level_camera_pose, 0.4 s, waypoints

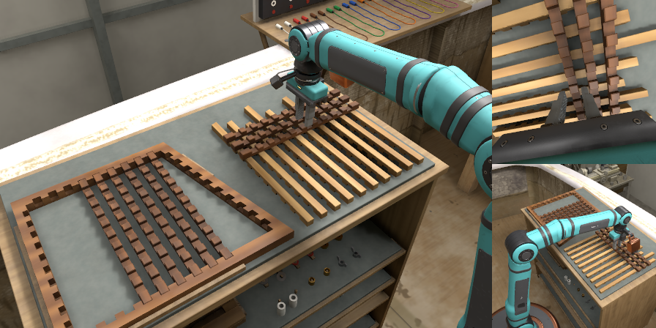R 140 714 961, 0 100 0, -54 0 84, 28. Camera 788, -1 67 74, 100 2 0
R535679490500600500446500584028

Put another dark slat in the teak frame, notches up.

R535686490
